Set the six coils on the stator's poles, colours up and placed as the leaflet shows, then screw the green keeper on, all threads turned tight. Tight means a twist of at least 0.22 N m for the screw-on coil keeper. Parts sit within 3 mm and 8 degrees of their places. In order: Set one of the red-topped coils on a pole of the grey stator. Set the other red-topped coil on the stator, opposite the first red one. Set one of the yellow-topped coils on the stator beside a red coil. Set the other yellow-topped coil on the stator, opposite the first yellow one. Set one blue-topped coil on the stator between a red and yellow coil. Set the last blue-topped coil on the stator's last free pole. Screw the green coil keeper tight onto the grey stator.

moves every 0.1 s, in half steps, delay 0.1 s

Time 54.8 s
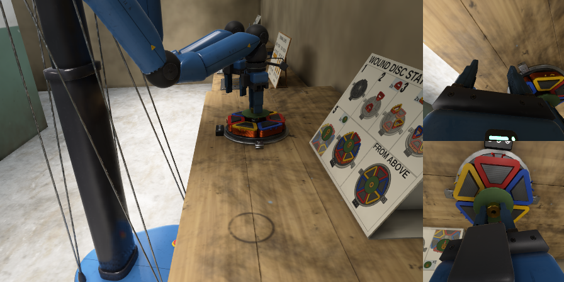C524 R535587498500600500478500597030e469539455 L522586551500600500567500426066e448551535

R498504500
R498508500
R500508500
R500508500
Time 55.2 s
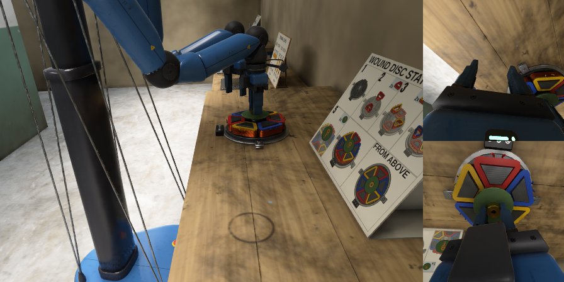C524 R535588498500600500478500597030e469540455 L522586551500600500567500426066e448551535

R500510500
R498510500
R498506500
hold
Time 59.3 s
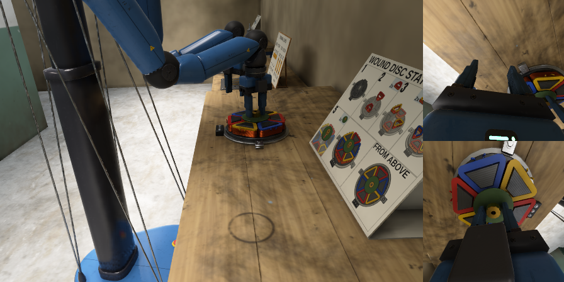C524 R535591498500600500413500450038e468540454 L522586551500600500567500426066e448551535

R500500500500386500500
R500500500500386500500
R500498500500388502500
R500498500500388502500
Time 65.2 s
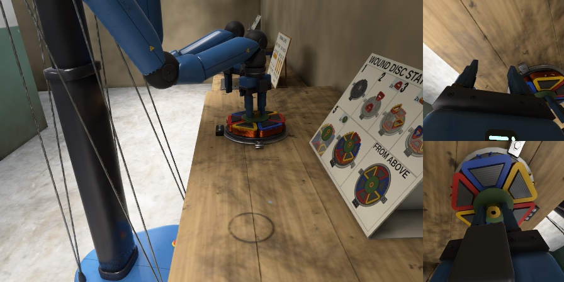C524 R535591498500600500419500441038e468540454 L522586551500600500567500426066e448551535

R500500500500386502500
R500500500500386500500
R500500500500386500500
R500498500500386500500
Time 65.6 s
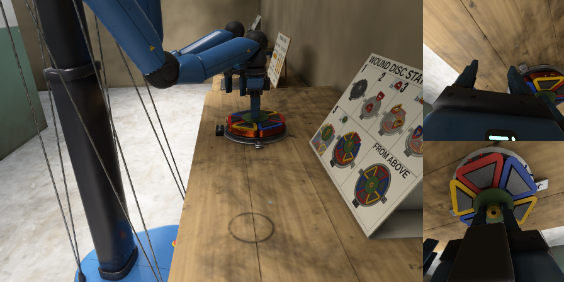C524 R535591498500600500493500400038e468540454 L522586551500600500567500426066e448551535

R500498500500388500500
R500500500500388500500
R500500500500386500500
R500500500500386500500
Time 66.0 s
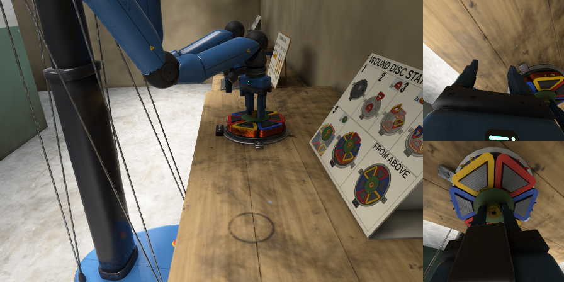C524 R535591498500600500564500423038e468540454 L522586551500600500567500426066e448551535

R500500500500386500500
R498500500500386500500
R498498500500386500500
R500498500500386500500
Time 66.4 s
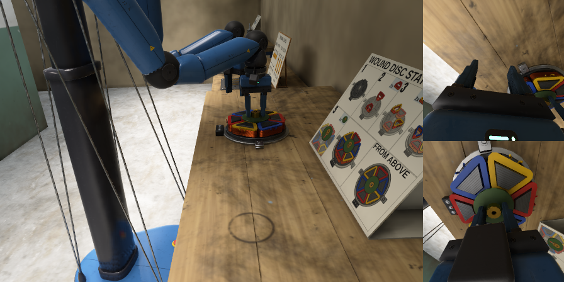C524 R535591498500600500600500500038e468540454 L522586551500600500567500426066e448551535

R500500500500388500500
R500500500500388500500
R500500500500386500500
R500498500500394500482
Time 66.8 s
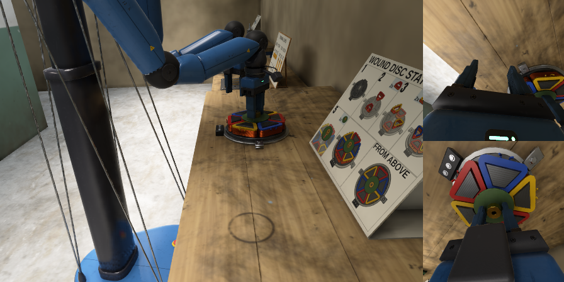C524 R535591498500600500565500576038e468540455 L522586551500600500567500426066e448551535

R500498500500436500500
R500500500500478500500
hold
hold
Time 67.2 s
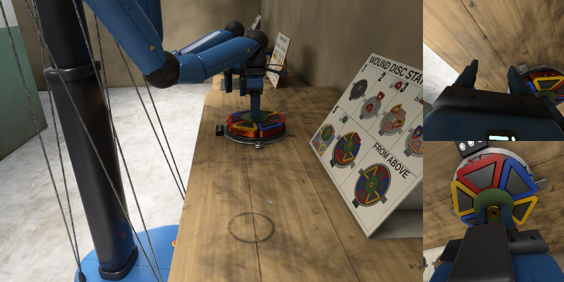C524 R535591498500600500519500598031e468540455 L522586551500600500567500426066e448551535

hold
R500500500500548500500
R500500500500598500500
R500500500500612500500
R500500500500612500500
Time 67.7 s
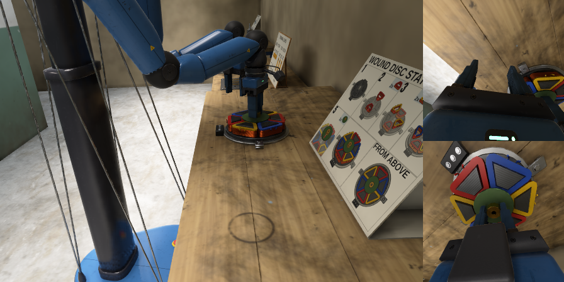C524 R535591498500600500562500579031e468540455 L522586551500600500567500426066e448551535

R500500500500614500500
R500500500500614500500
R500500498500612500500
R500500498500612500500
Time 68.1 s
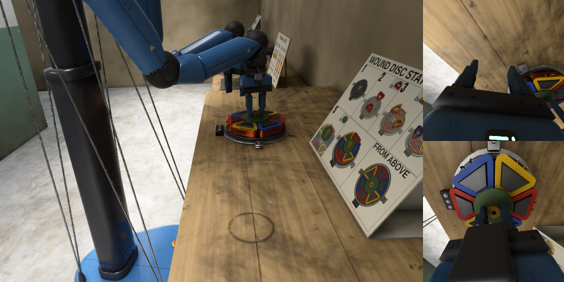C524 R535591498500600500600500504031e469540455 L522586551500600500567500426066e448551535

R498500498500614500500
R498500500500614500500
R498500500498614500500
R498500500498612500500
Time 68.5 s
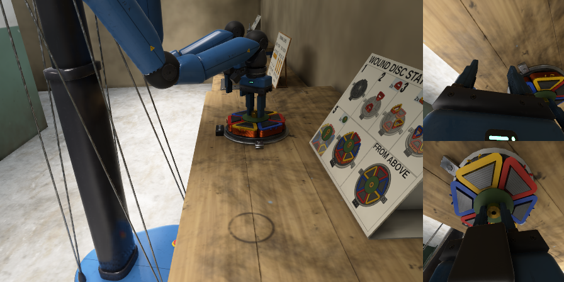C524 R535591498500600500567500426031e468540454 L523586551500600500567500426066e448551535

R498500500500612500500
R498500500500612500500
R498500500500612500500
R498500500500614500500
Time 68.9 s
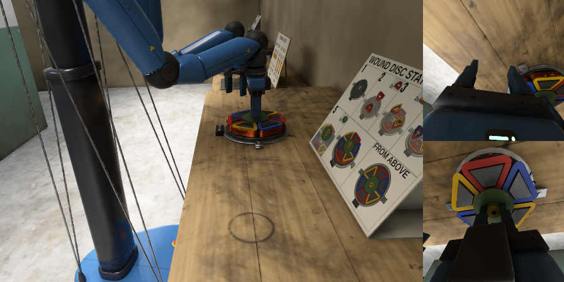C524 R535591498500600500487500401031e468540454 L523586551500600500567500426066e448551535

R498500500500614500500
R498500500500614500500
R498500500500612500500
R498500500500612500500
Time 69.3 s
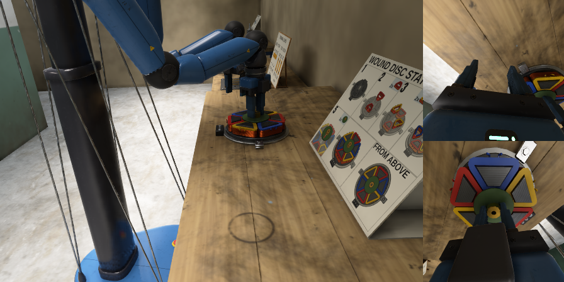C524 R535591498500600500422500437031e468540454 L522586551500600500567500426066e448551535

R498500500500612500500
R498500500500614500500
R498500500500614500500
R500500500500606500510
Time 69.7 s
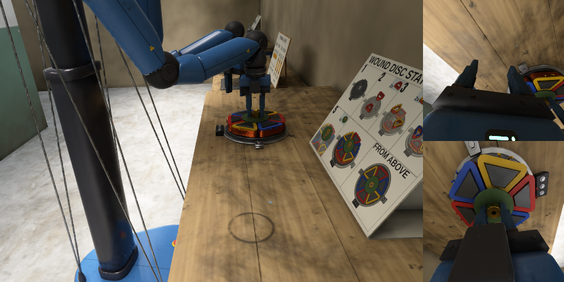C524 R535591498500600500404500530031e468540454 L522586551500600500567500426066e448551535

R500500500500566500508
R500500500500516500500
R500500500500458500500
R500500500500410500500
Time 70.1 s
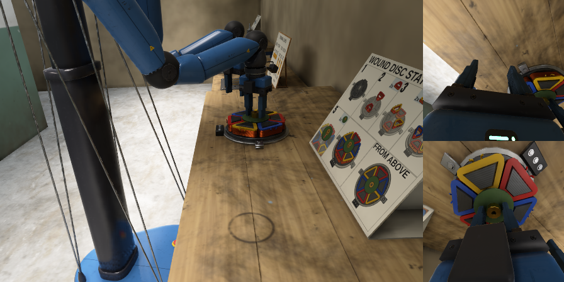C524 R535591498500600500420500559039e468540454 L522586551500600500567500426066e448551535

R500500500500390500500
R500498500500386500500
R500498500500386500500
R500500500500386500500
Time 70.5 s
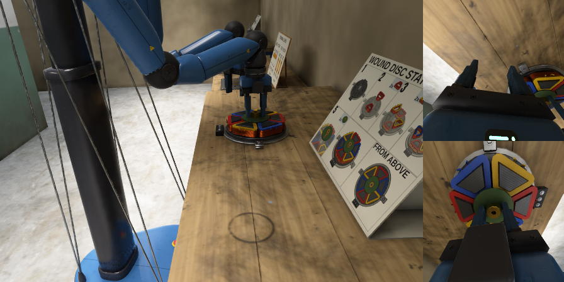C524 R535591498500600500402500481039e468540454 L522586551500600500567500426066e448551535

R500500500500386500500
R500500500500388502500
R500500500500388502500
R500498500500386500500
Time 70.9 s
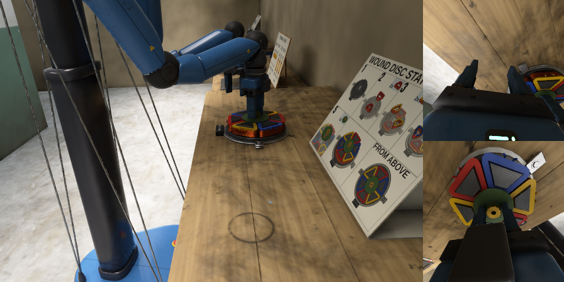C524 R535591498500600500442500418039e468540454 L522586551500600500567500426066e448551535

R498498500500386500500
R498500500500386500500
R500500500500386500500
R500500500500386500500
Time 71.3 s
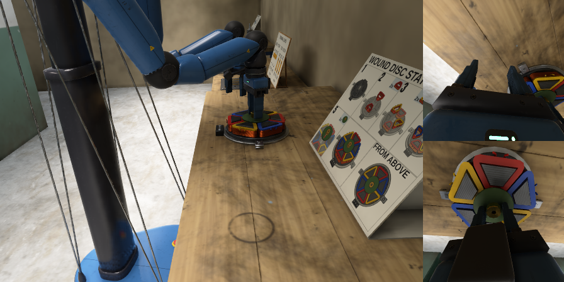C524 R535591498500600500536500407039e468540454 L522586551500600500567500426066e448551535

R500500500500388500500
R500500500500388500500
R500498500500386500500
R500498500500386500500
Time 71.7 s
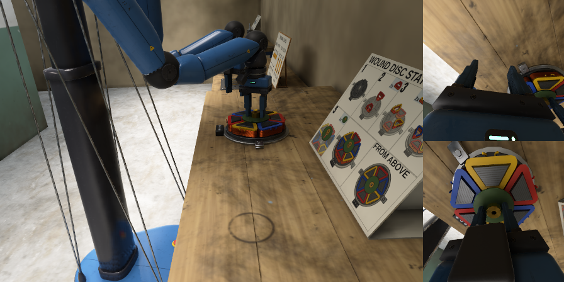C524 R535591498500600500590500457039e468540454 L522586551500600500567500426066e448551535

R500500500500386500500
R500500500500386500500
R500500500500386500500
R500498500500388500500
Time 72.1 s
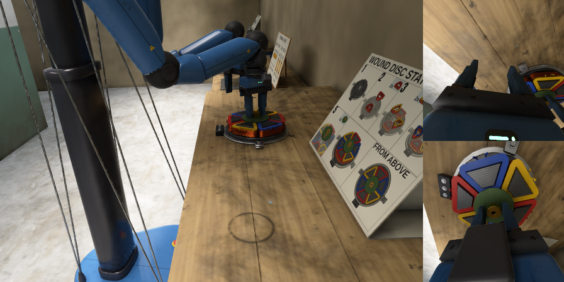C524 R535591498500600500591500542039e468540454 L522586551500600500567500426066e448551535

R500498500500388500500
R500500500500394500482
R498500500500434500500
hold
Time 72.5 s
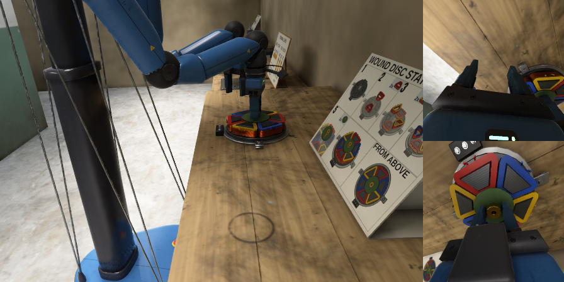C524 R535591498500600500528500596039e468540455 L522586551500600500567500426066e448551535

R500500500
R500500500500500500500
hold
hold
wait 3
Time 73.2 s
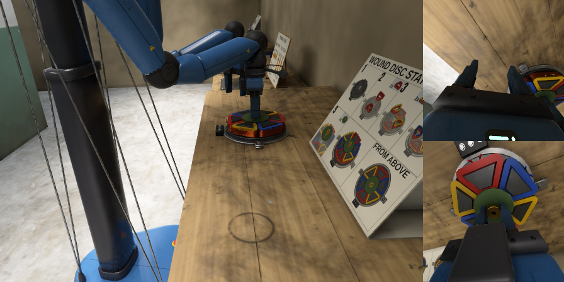C524 R535591498500600500519500598031e468540455 L522586551500600500567500426066e448551535

R500500498
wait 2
R500500498500548500500
R500500498500596500500
R500500498500612500500
R500500498500614500500
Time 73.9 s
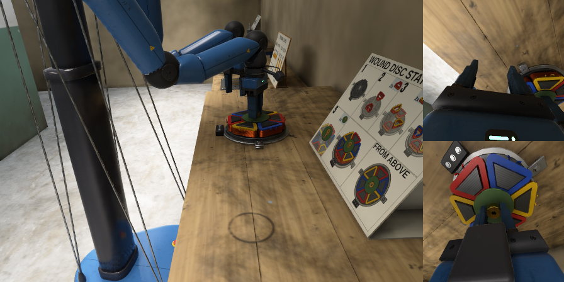C524 R535591498500600500552500585031e468540454 L522586551500600500567500426066e448551535

R500500498500616500500
R500500498500614500500
R498500498500614500500
R498500498500614500500
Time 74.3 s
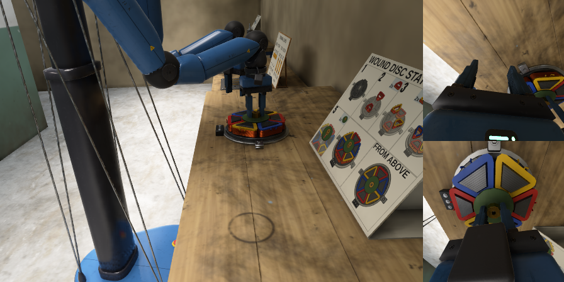C524 R535591498500600500599500515031e468540454 L522586551500600500567500426066e448551535

R498500496500614500500
R498500496500616500500
R498500498500616500500
R498500498500614500500
